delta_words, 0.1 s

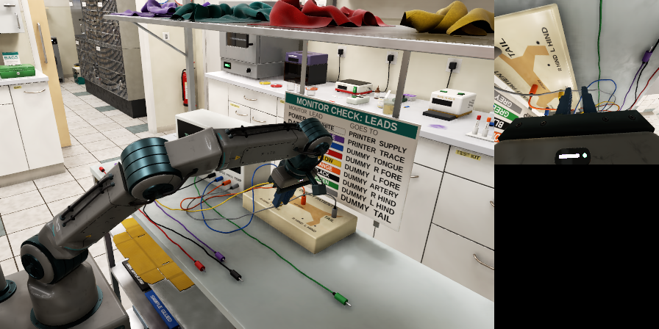R 94 470 842, -24 91 35, -83 0 -56, 19. Base. Camera 1437, 0 40 92, 100 -1 0

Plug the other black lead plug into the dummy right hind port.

R left 26 down 3 near 41 tipnear 8 ccw 1 tipright 5 B500500500
